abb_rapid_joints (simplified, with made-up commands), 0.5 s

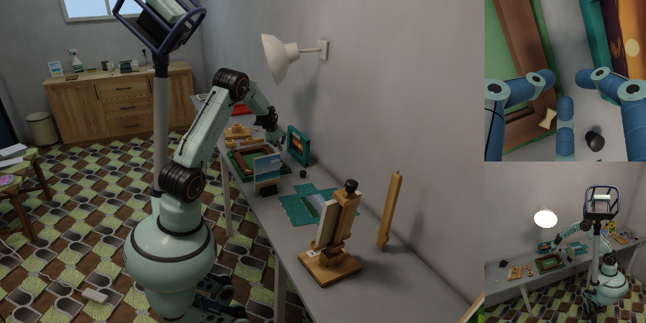R joints -38 32 94 -20 16 95, 506 407 917, 42 32 -85, 73 -68 11, 24, tips 0 -20 147, 17 10 147, -17 10 147. Torso joints 232. Base. Camera -103 -923 1655, 25 83 -49, 95 -31 -4
MoveAbsJ [-38.0,31.9,93.8,-20.3,15.7,95.3], v10, fine, tool0;
g_MoveTo 23.6;
Set_thumb [0.0,-19.7,146.8];
Set_index [17.1,9.8,146.7];
Set_middle [-17.3,9.8,146.9];
Set_torso [232.4];
Set_base [0.0,0.0,0.0];

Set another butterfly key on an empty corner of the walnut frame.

MoveAbsJ [-37.9,31.8,93.9,-20.4,15.6,95.3], v80, fine, tool0;
g_MoveTo 23.4;
Set_thumb [0.0,-19.2,146.3];
Set_index [16.8,9.9,146.6];
Set_middle [-17.2,9.9,146.9];
Set_base [5.4,38.5,0.0];
